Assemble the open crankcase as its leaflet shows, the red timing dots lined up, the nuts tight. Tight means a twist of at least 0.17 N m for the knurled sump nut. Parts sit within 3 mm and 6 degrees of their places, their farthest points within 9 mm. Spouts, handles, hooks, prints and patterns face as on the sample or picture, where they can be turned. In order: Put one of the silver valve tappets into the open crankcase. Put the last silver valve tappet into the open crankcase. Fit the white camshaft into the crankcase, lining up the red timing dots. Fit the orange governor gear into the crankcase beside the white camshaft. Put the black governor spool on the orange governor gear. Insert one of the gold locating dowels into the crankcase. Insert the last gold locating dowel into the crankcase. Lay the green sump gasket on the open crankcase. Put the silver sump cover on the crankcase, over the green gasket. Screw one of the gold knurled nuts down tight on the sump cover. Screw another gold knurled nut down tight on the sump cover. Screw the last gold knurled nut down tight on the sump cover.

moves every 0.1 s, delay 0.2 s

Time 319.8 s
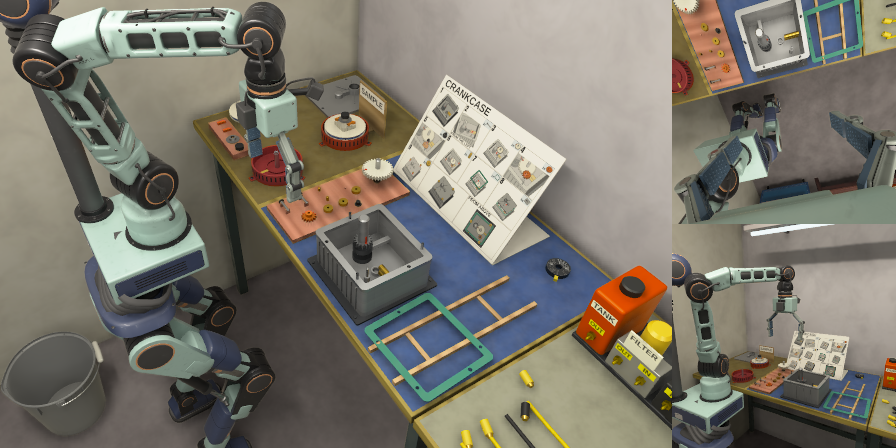C544 R471669460498600500553501415138e386613468

hold
R500503503500502500500
R499507507500504500500
R498514515500508500500
R498521523500513500460
R498526529500517500460
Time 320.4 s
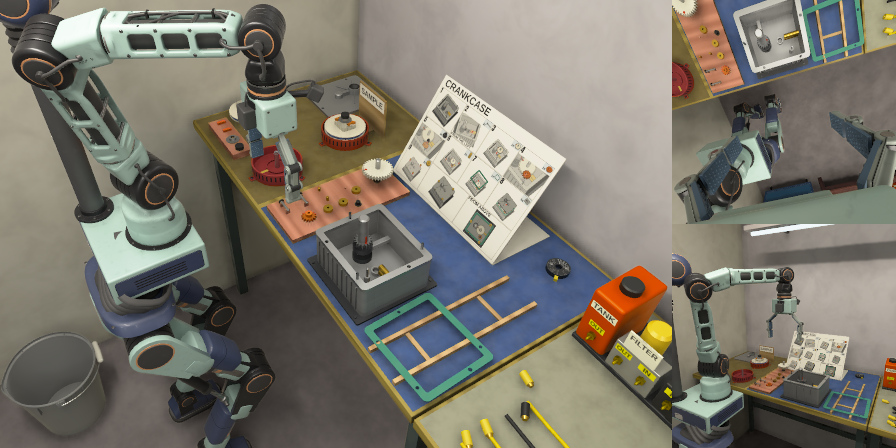C544 R471672462498600500549501413138e385613468

R498529532500518499460
R497529532500518499460
R496529532501519500460
R497529532501519500460e501499502
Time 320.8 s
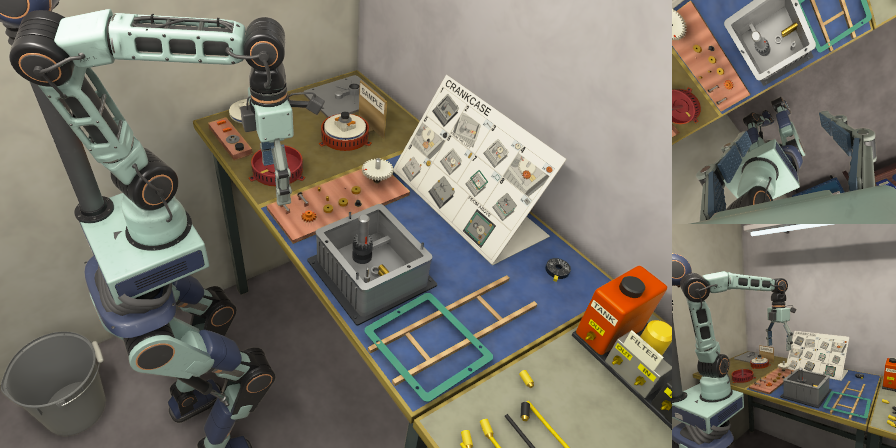C544 R470683475499600499526500404108e383613471

R497530532501518499460e503500499
R497529532501518499460e505499501
R497529532501518500468e508498503
R497529533501518500500e511498503
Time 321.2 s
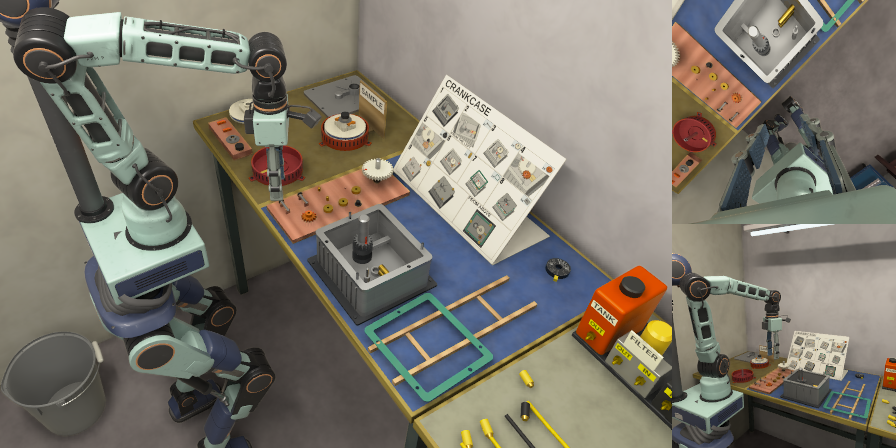C544 R468696488499600499498499400050e384612473

R497529532501519499500e512497506
R497529532500519499500e514497507
R497529532501518500500e517498507
R497529532501519500500e519497511
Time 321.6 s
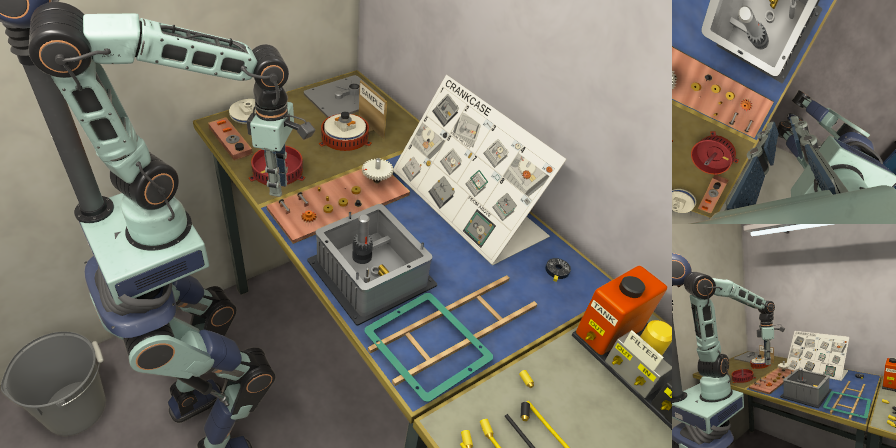C544 R467709502499600499471499404025e388611475

R497529532501519499500e518496517
R497529532501518499500
R497529532501518500500
R497529532501519500500
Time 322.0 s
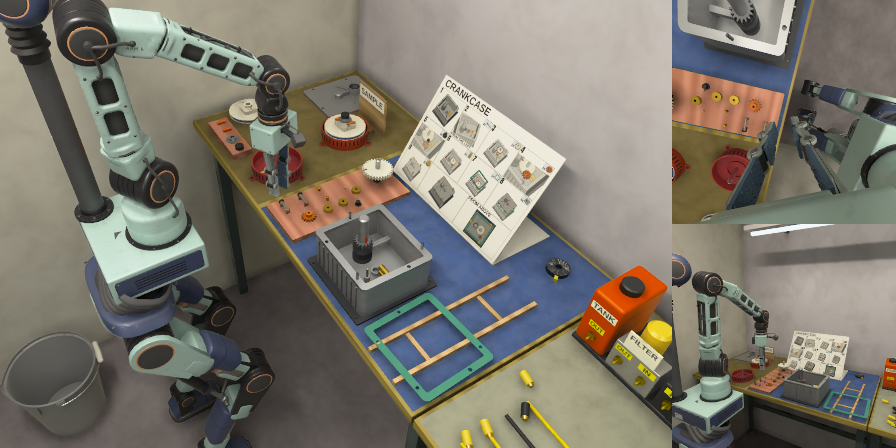C544 R466722516499600499446499416025e397609481

R497529532501519499500
R497528530501518499500
R497527528501516499500
R498525523501513499500
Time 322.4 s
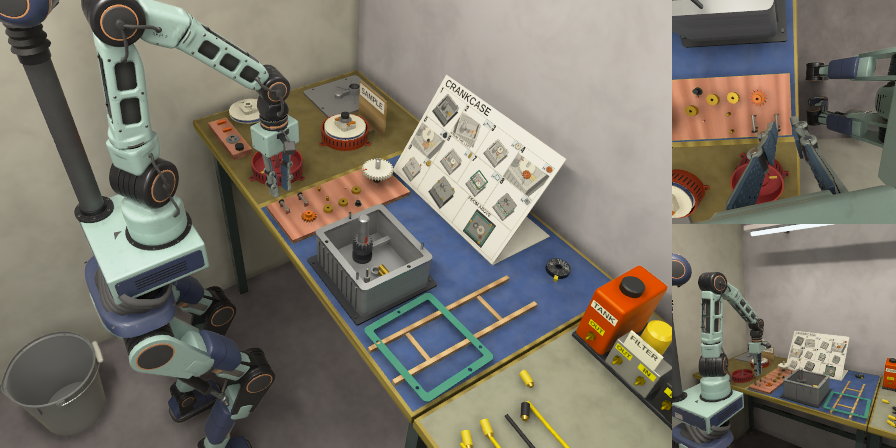C544 R464735530499600499425499434025e405609496

R499520516501509500500
R500514508501505500500
R500509503
R500504500
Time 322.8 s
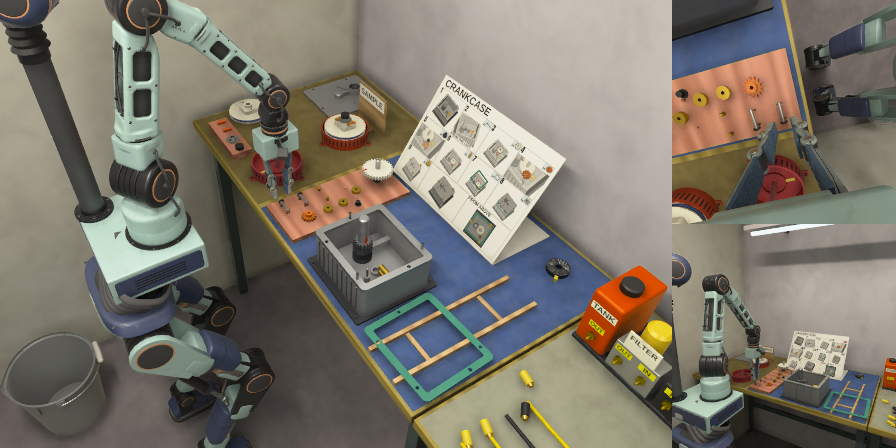C544 R464745539500600499414499449025e411611509

R500501499
hold
R500500500
hold
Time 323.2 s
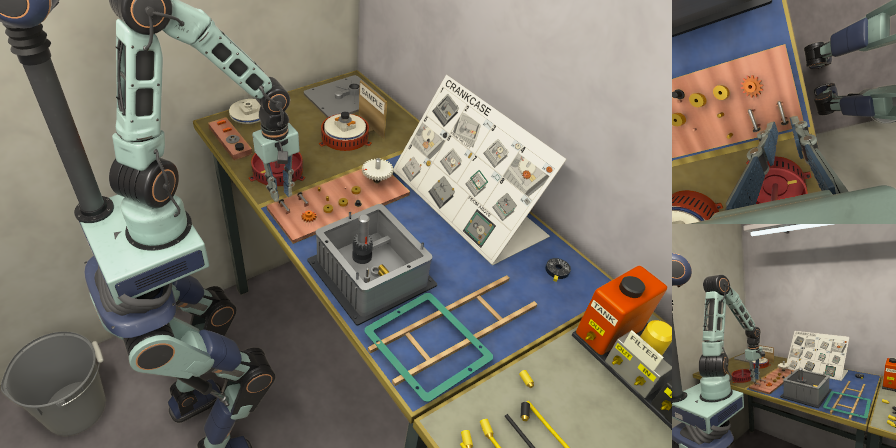C544 R464747539500600500414500449025e412611511

hold
hold
R500503499
R500506498
R501510497
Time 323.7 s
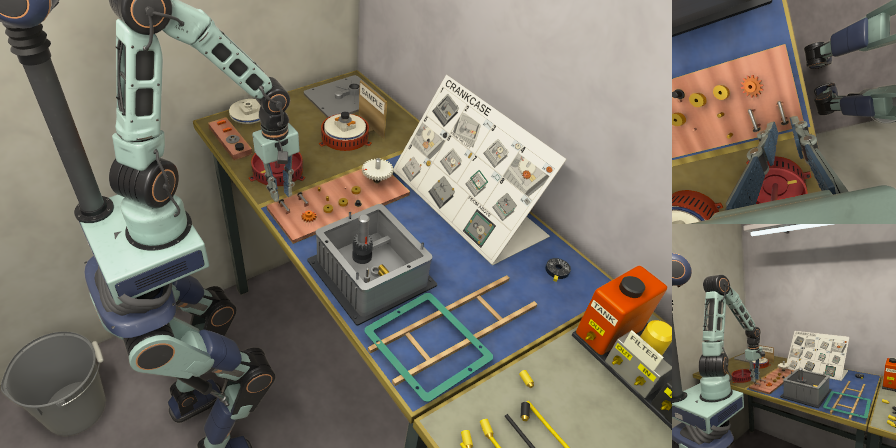C544 R464747539500600500414500449025e412611511

R502512497500501500500
R502511498
R501508498
hold
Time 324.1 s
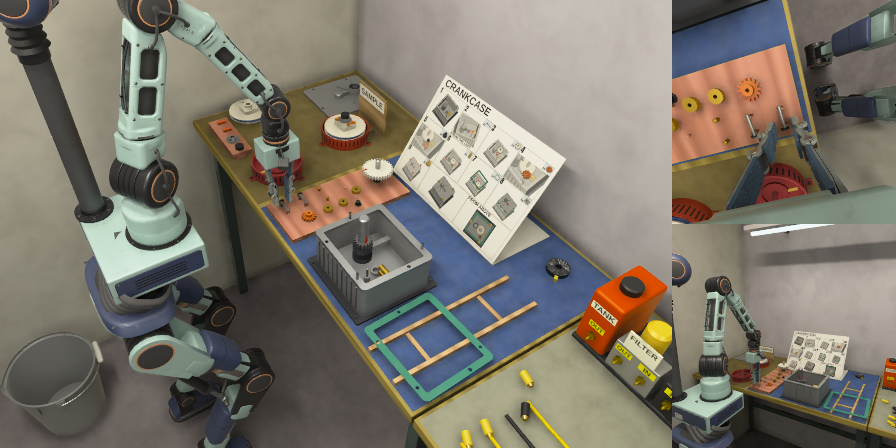C544 R464751538500600500414500450025e414612514

hold
R500500500500500500485
hold
hold
hold
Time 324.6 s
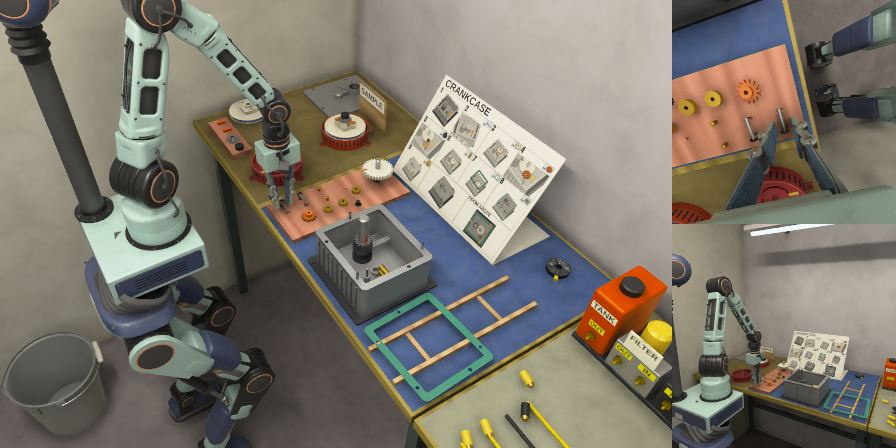C544 R464753537500600500414500450025e416613515

hold
hold
R500500500500500500495
hold
hold
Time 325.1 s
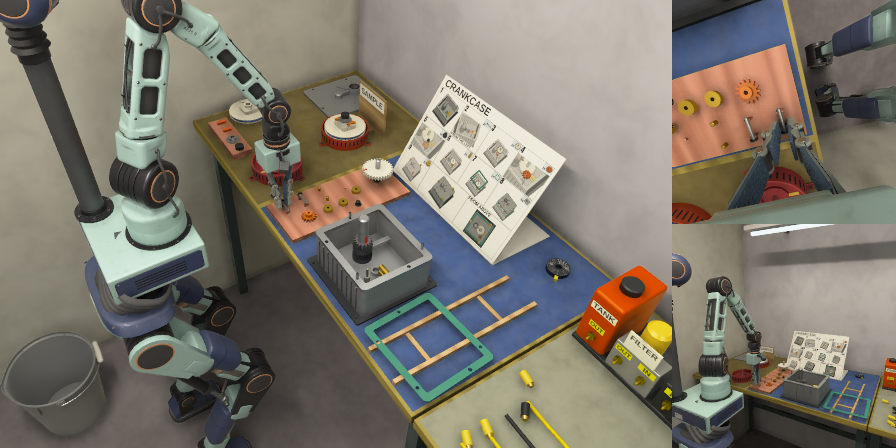C544 R464753537500600500414500450014e416613515

hold
hold
R500496500
R501491499
R504483496
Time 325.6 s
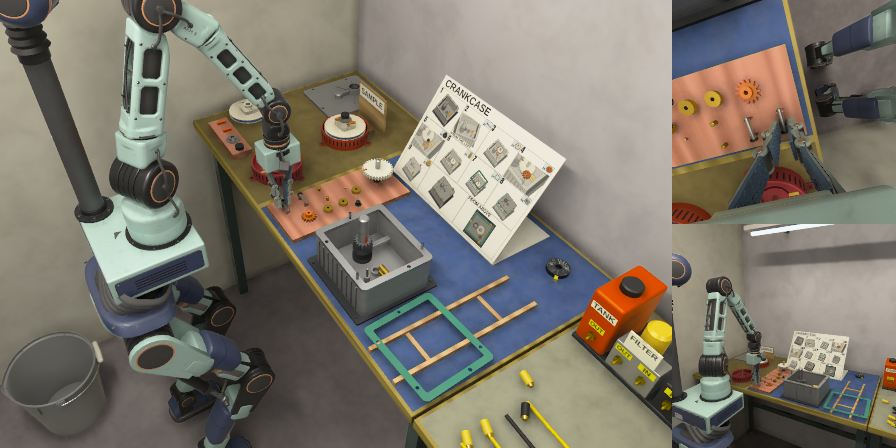C544 R464753537500600500414500450013e416613515

R511476491
R520473483
R529474475
R535475470
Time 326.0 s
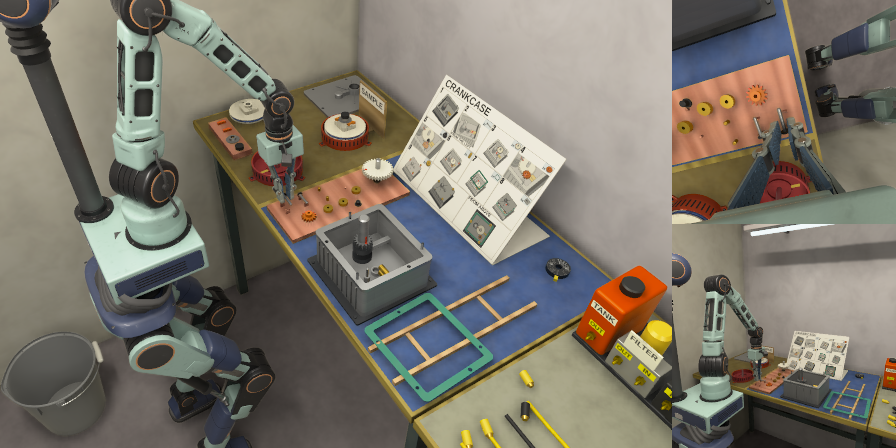C544 R468744535500600500414500450013e413611510

R537475468
R537475468
R536476469
R536476469499499500500
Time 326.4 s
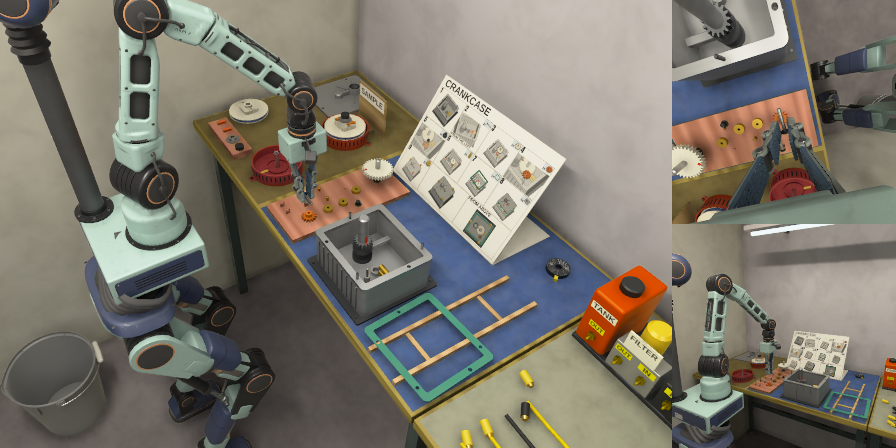C544 R482733522499600501414500450013e414611505

R536476469
R537478469
R537480468
R538486467e528511510
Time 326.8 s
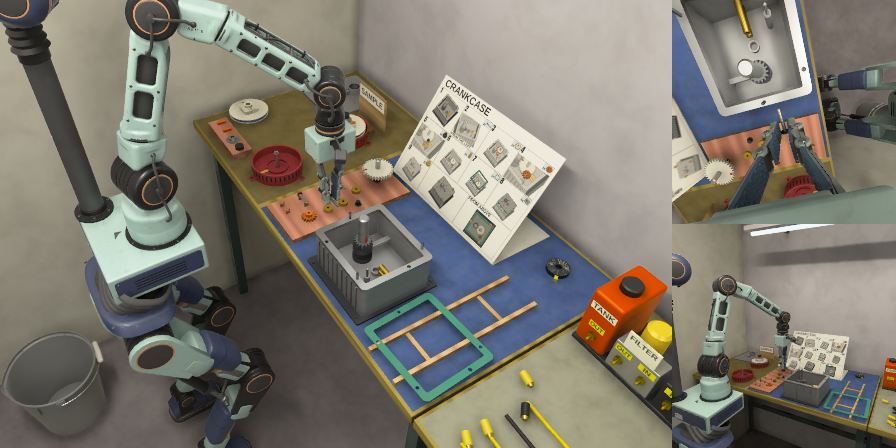C544 R498722508499600501414500449013e420612506

R540492466499500499500
R540499467
R537504468
R530515474
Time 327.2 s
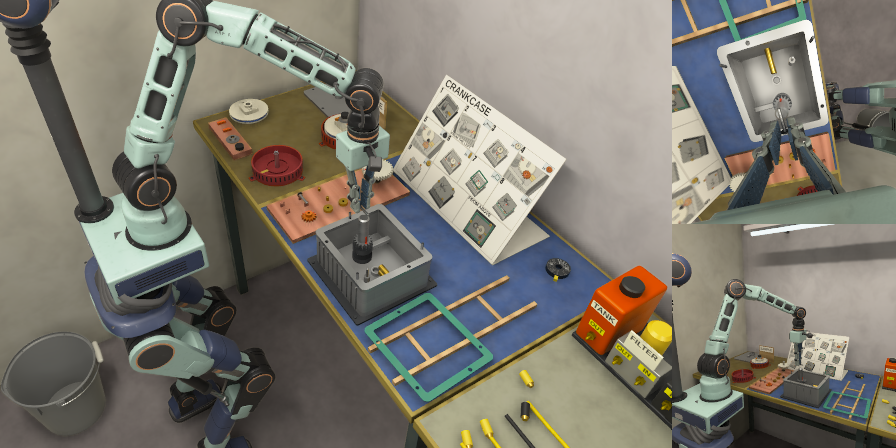C544 R515717494499600501414499449013e432617510

R522527481
R510537490499500499500
R500543496
R494543500
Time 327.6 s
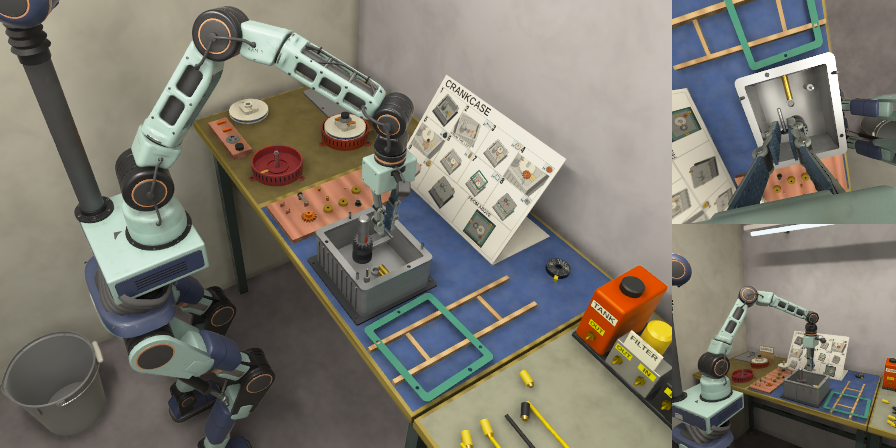C544 R527726484499600501414500449013e448625509

R493540501
R494532502
R495523501
R496514500
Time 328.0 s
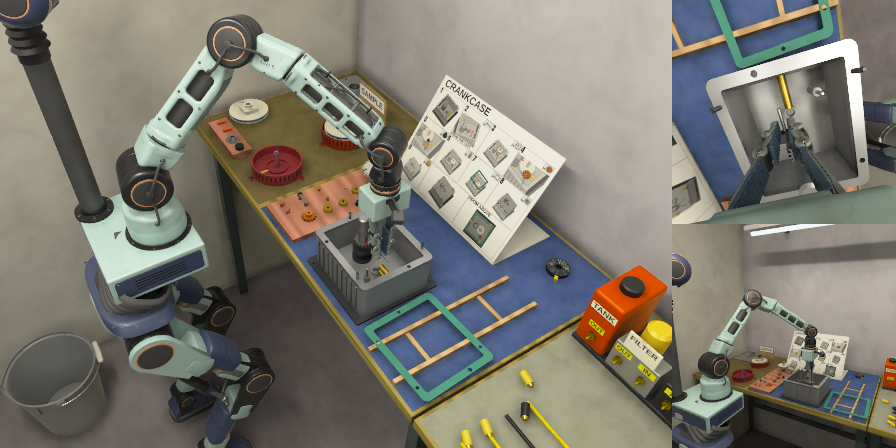C544 R525744484500600500414500449013e453629510

R499507501
R499503501
hold
hold
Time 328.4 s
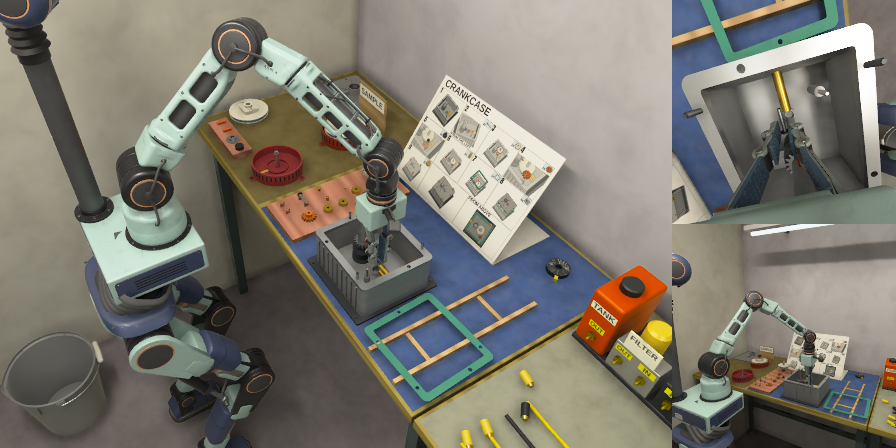C544 R524749484500600500414500449013e455631511

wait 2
R498500501
R496501502500500501500
R493501500501500501500
R493501497
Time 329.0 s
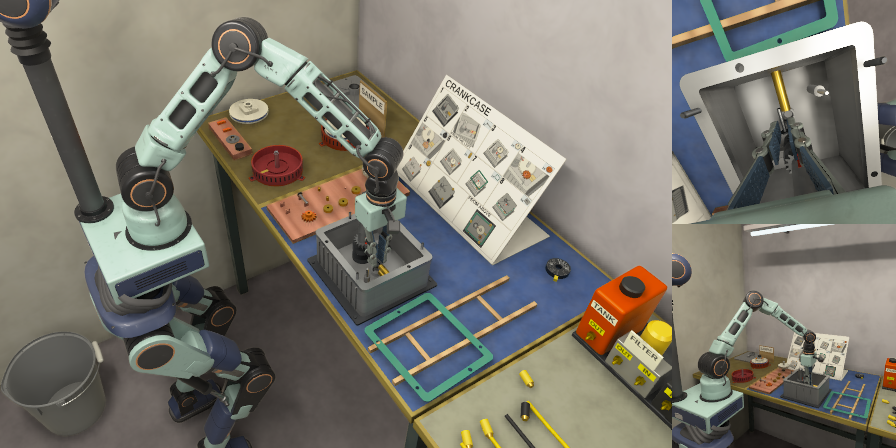C544 R523749484500600500414500449013e455631511

R495500496
R499500497
R502500496
R503501495
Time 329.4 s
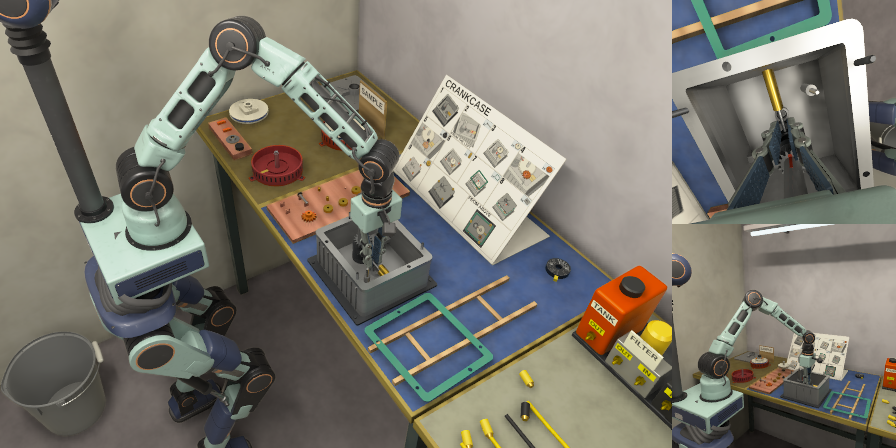C544 R521750484499600501414500449013e454630510

R504501493500501500500
R505500492
R504500492
R503500494
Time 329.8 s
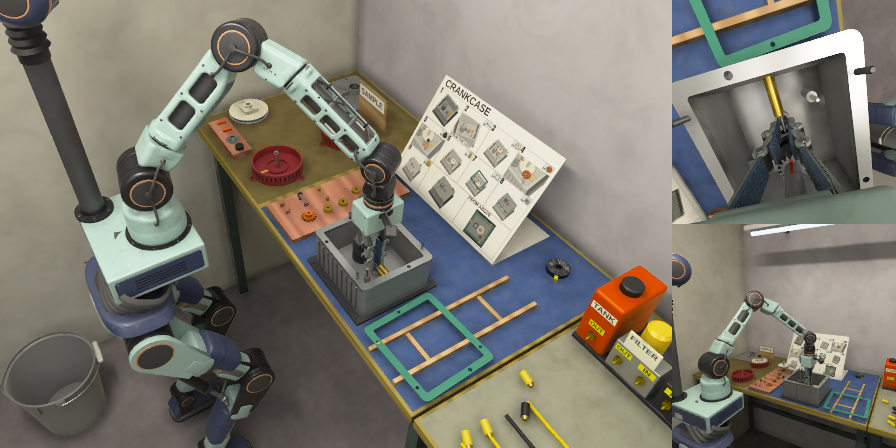C544 R522750482499600501414500449013e455631509

R502500497
hold
R500500500
hold
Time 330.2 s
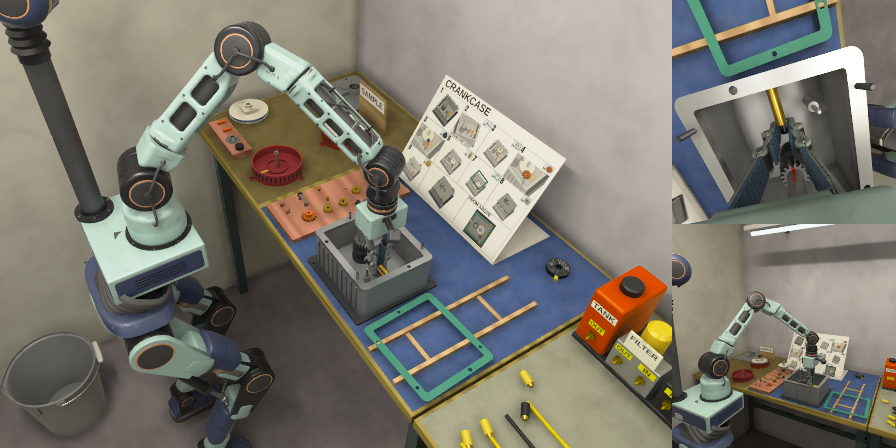C544 R523750479499600501413500450013e457632508

R500500500500500500510
R500500500500500500506
hold
hold
hold
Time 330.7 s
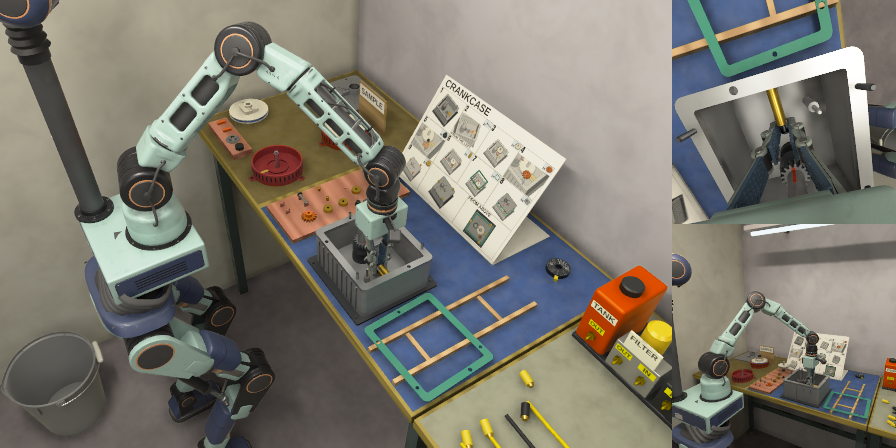C544 R523750479499600501414500450019e457632508

hold
hold
hold
R499497502
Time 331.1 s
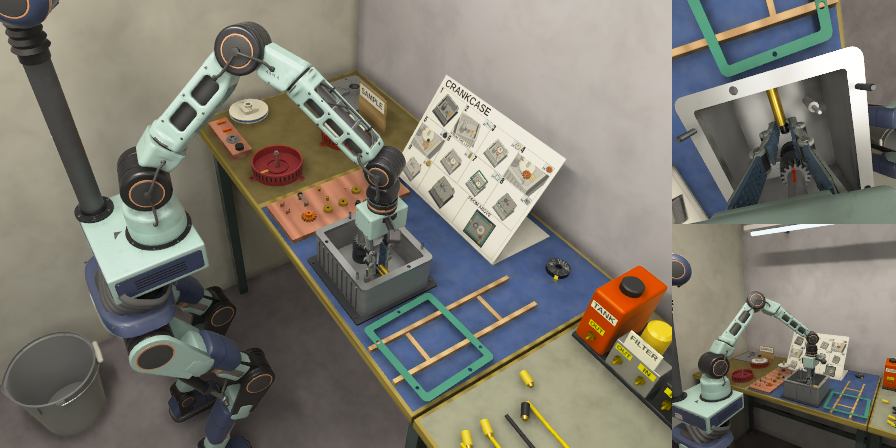C544 R523750479499600501414500450019e457632508

R498494503
R498491502
R499489501
R500480500
R500469500
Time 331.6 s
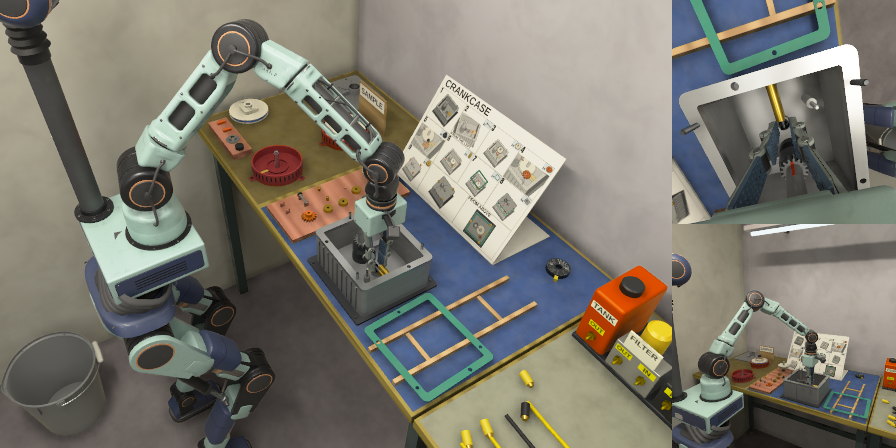C544 R523748480499600501414500450019e455631508

R500458501
R499453503500500500505
R494455508
R489462515
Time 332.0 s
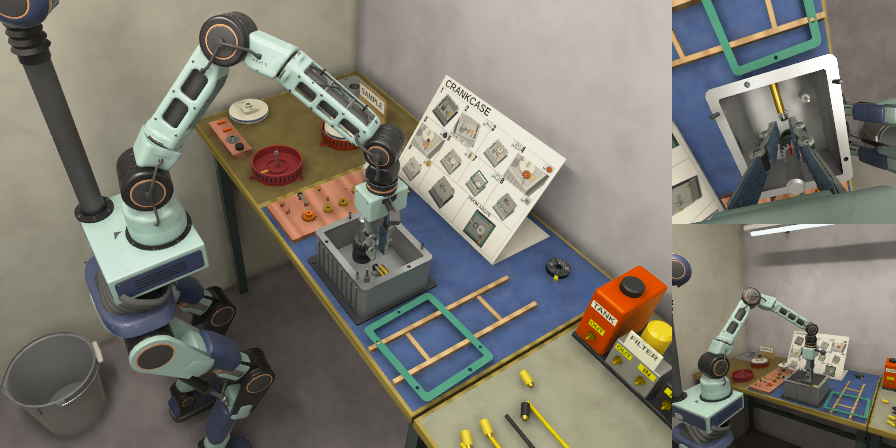C544 R523735480499600501414500450019e450626508

R482475527
R475489535
R471498540
R470503542
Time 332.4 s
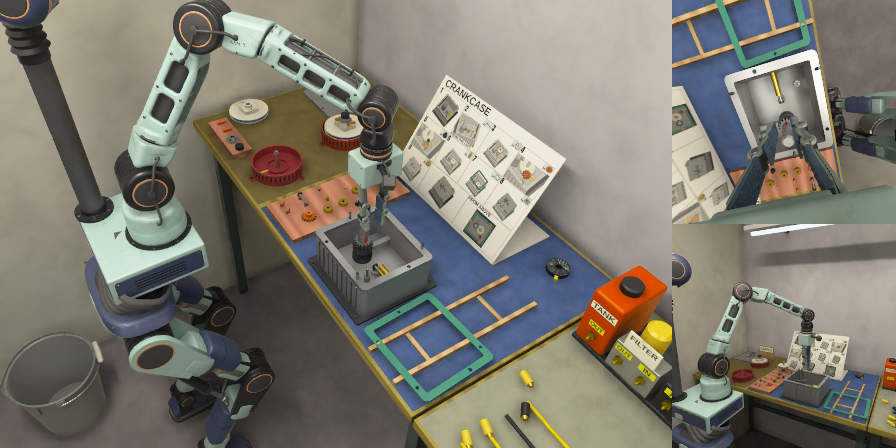C544 R518719487499600501414500450025e439620508

R471509542
R472515541501499500500
R472519540
R472522540
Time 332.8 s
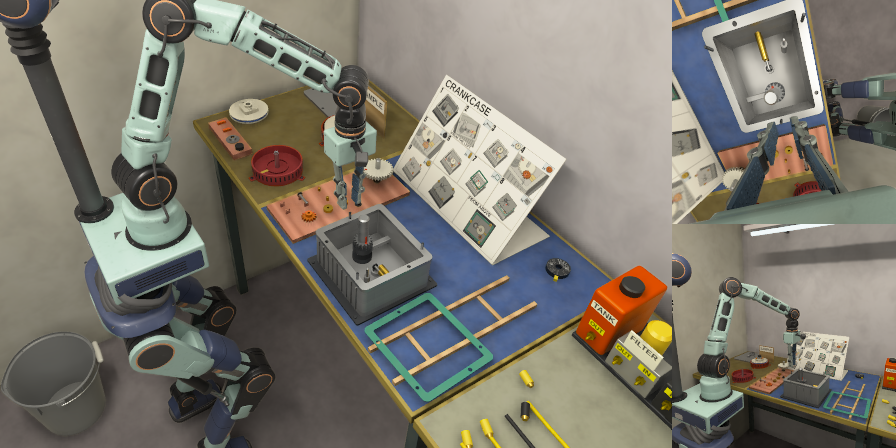C544 R505720504499600500414500450025e426614509

R472523539
R472524540
R473523539
R473523539
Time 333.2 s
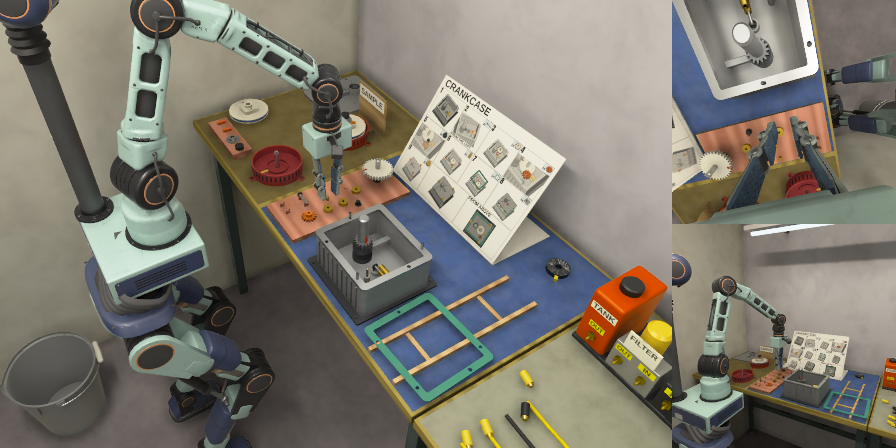C544 R493729521499600500414500449024e420613510

R474522537
R476521534
R483519524e498504516
R490516514
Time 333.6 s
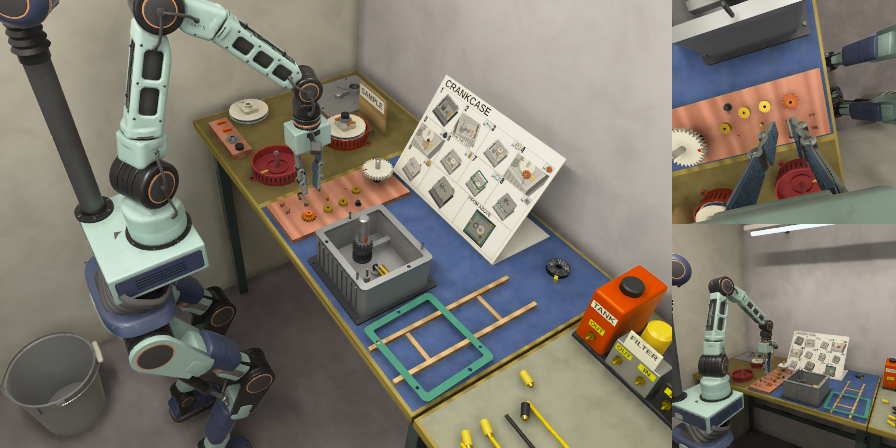C544 R481739538499600500414499449024e418613515

R495511506
R499506502
hold
R501501500
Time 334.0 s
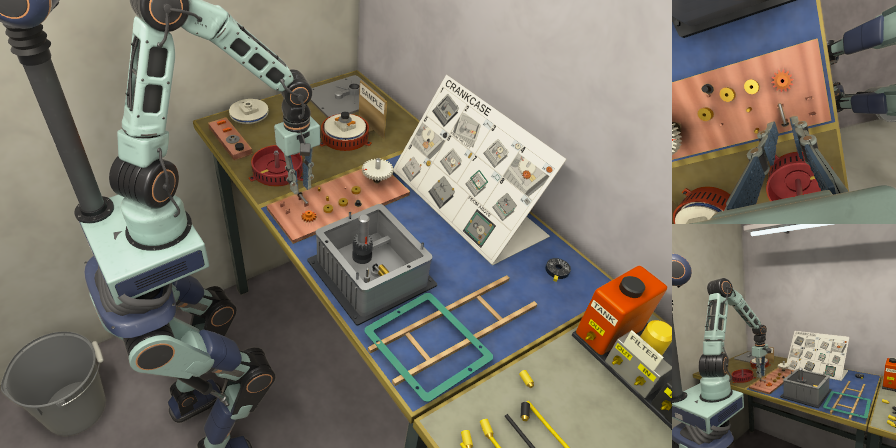C544 R476746545499600500414499449024e418615521

hold
hold
R500500500
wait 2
R500503499
R500506499
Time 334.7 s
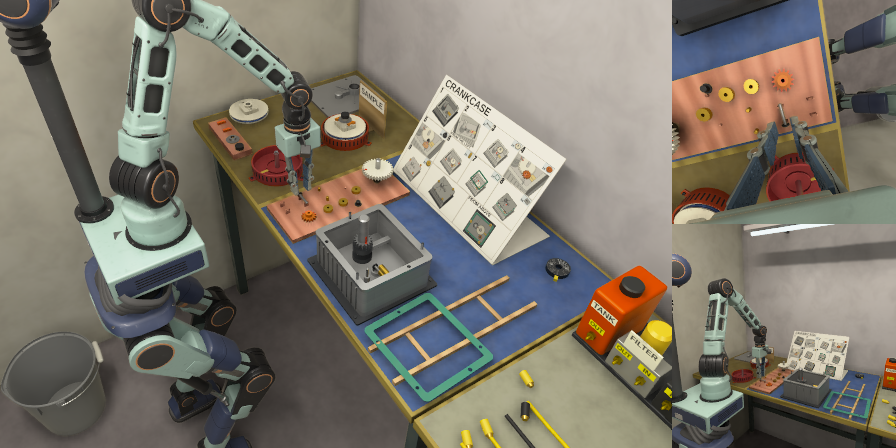C544 R476747545499600500414499449024e418616521

R500510499
R500512499
R500511499
R500508499
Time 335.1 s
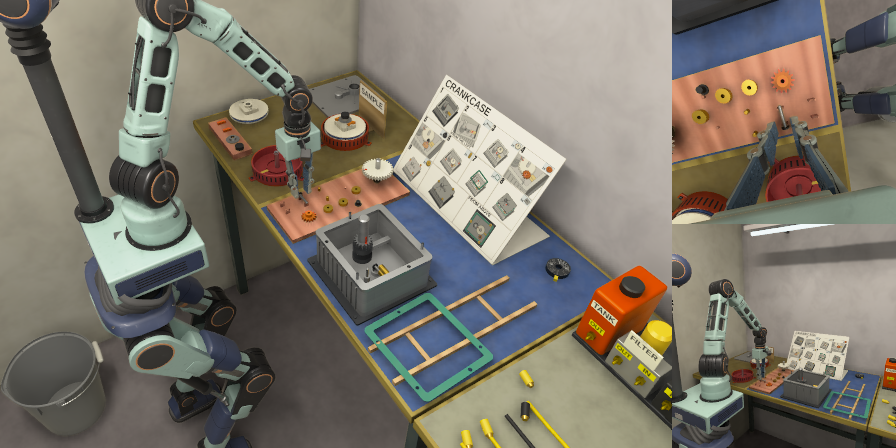C544 R476750545499600500414499449024e420616522

R500504500
hold
R500500500
R500500500500500499485
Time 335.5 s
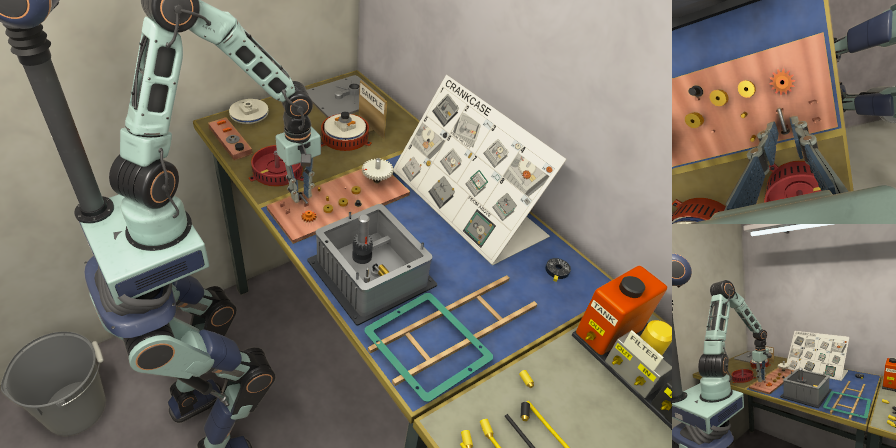C544 R476753545499600500414499449024e422618524

hold
hold
hold
R500500500
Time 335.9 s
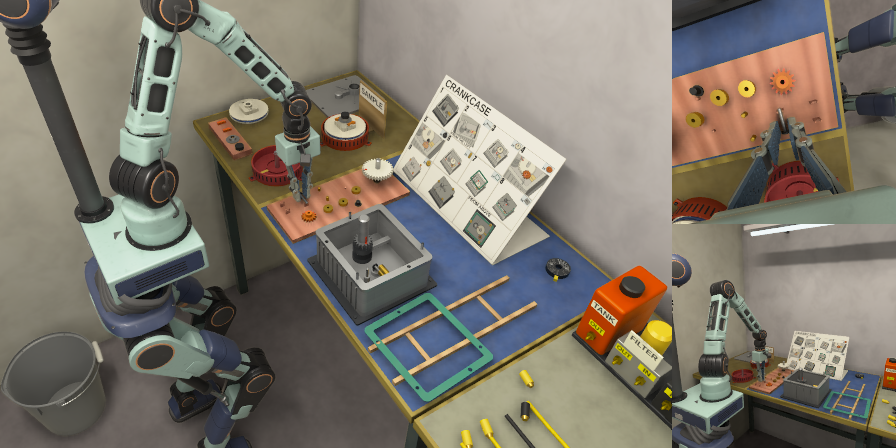C544 R476753545500600500414500449014e421617524

hold
R500500500500500500496
R500500500500500500504
hold
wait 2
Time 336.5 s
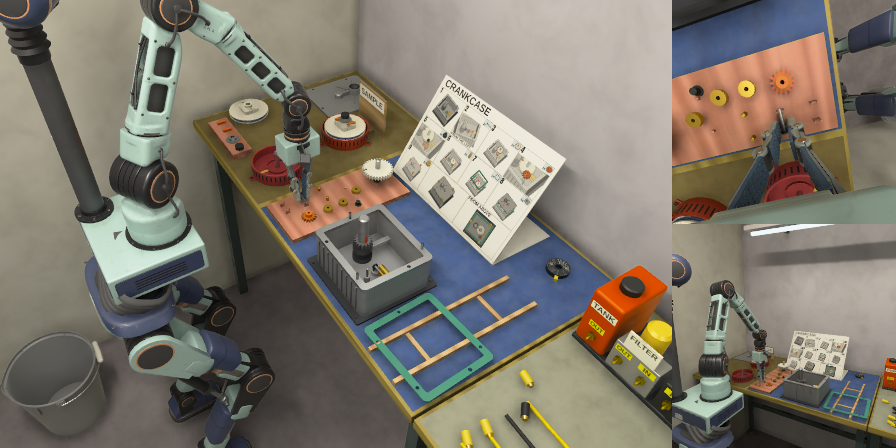C544 R476753545500600500414500449013e421617524

hold
R500496500
R501490499
R504482495
R509476489
R517472479
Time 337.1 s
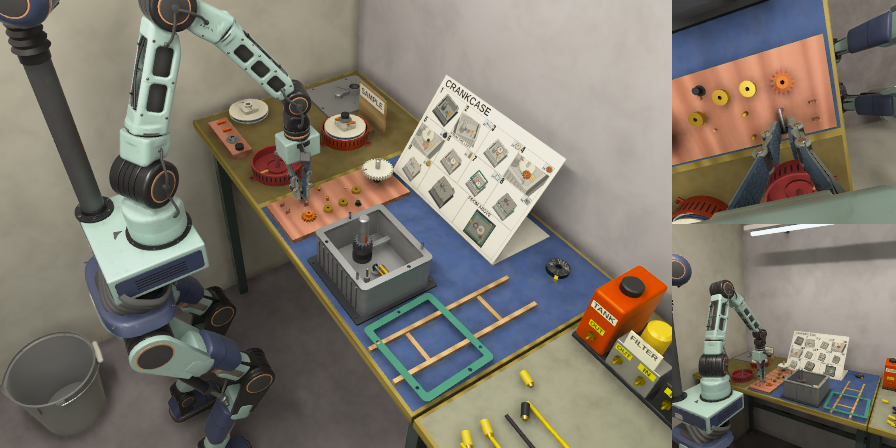C544 R476751544500600500414500449013e420617523

R525472471
R530472465
R531473463
R531473464499500500500
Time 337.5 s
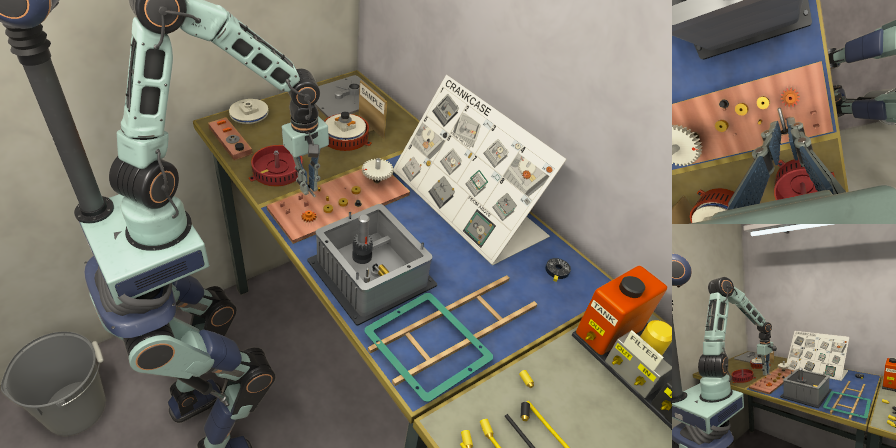C544 R483739536500600501414500449013e418614515

R532472463
R531474463
R532475463
R533480462
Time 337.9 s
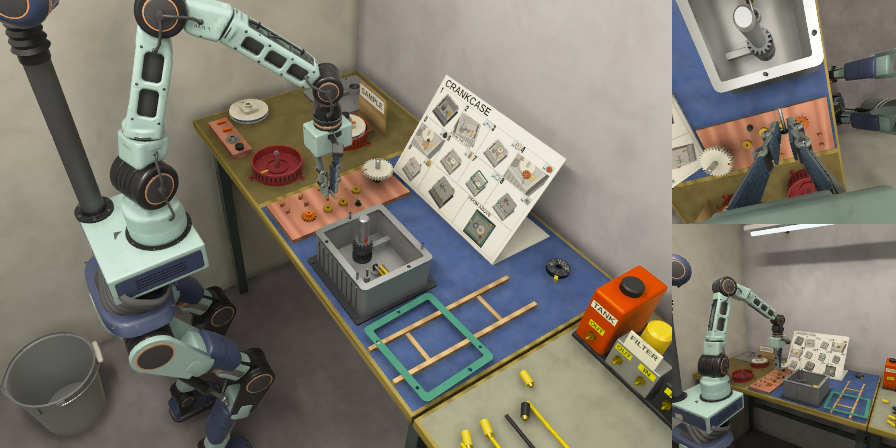C544 R497727521500600501414500449013e421614511

R533485461
R534491460
R535496459499500500500
R533506462
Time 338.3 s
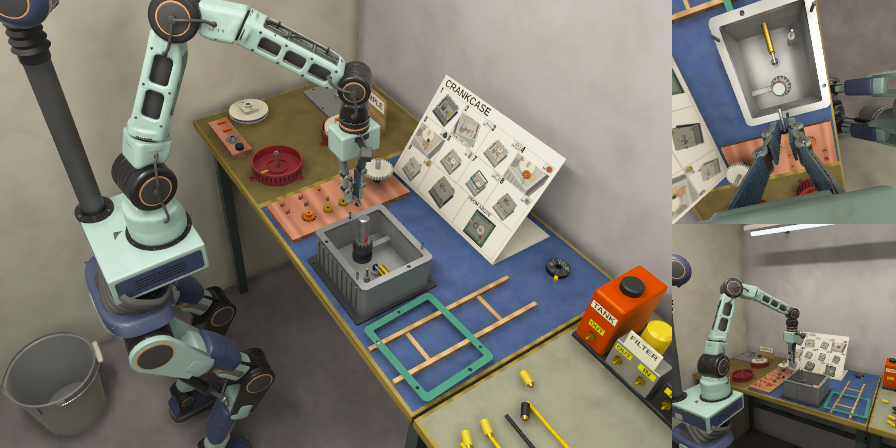C544 R511718504499600501414500449013e430616510

R528515467
R518527477
R509537487
R499542495
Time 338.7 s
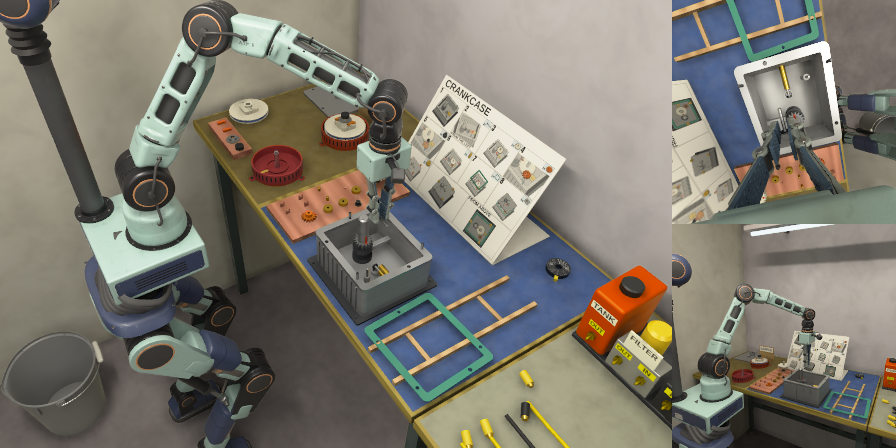C544 R525720488499600501414499449013e445623509

R494541499
R493532501
R494524501
R496515501
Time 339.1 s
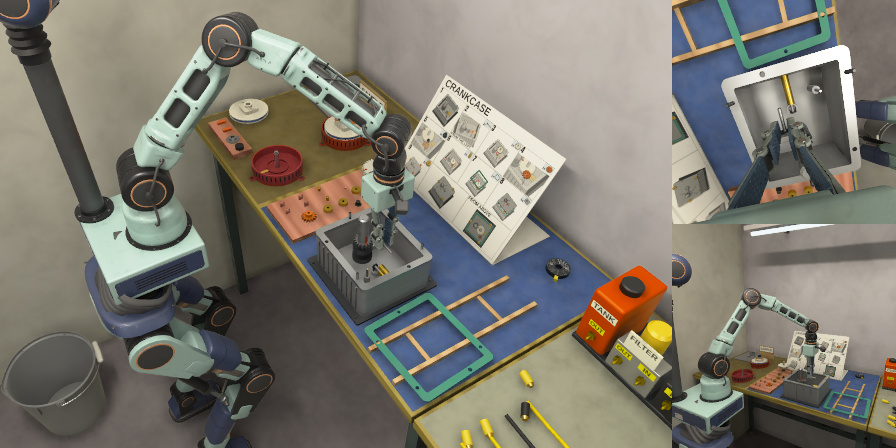C544 R526737484499600501414500449013e452628509

R497508501
hold
R500500500
hold
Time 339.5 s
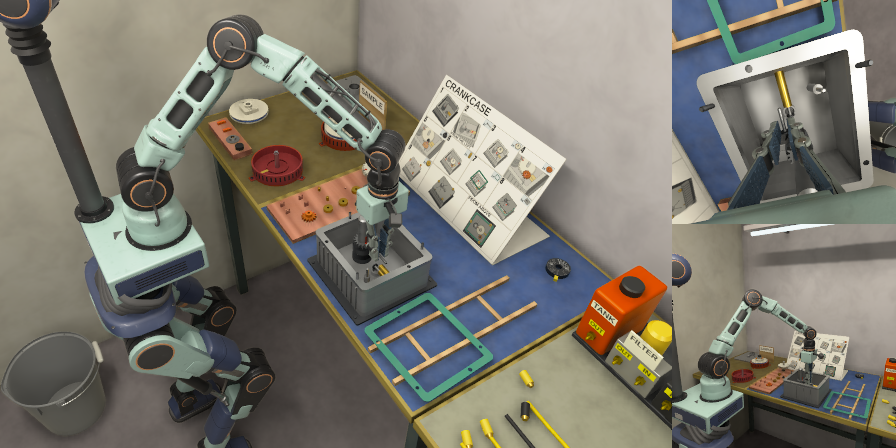C544 R524745485500600501414500449013e453629510

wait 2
R497500500
R494501500
R492501498501500501500
R493501497
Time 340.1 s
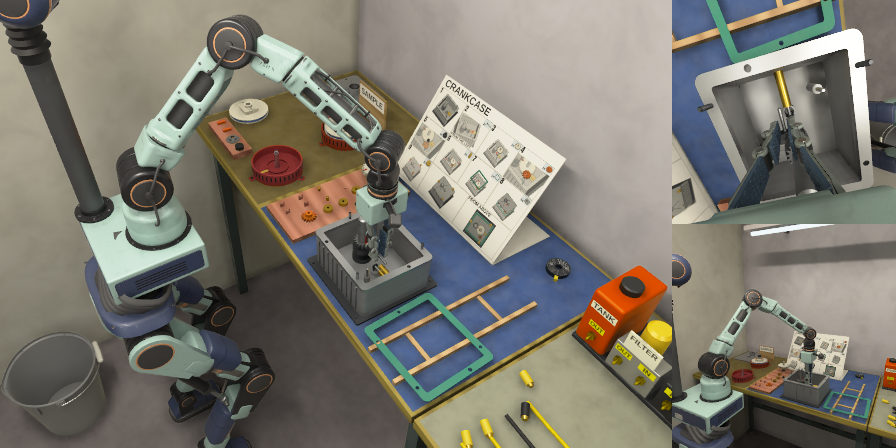C544 R524745485500600501414500449013e453629510

R496500496
R499500496
R501500496e502502503
R503500495
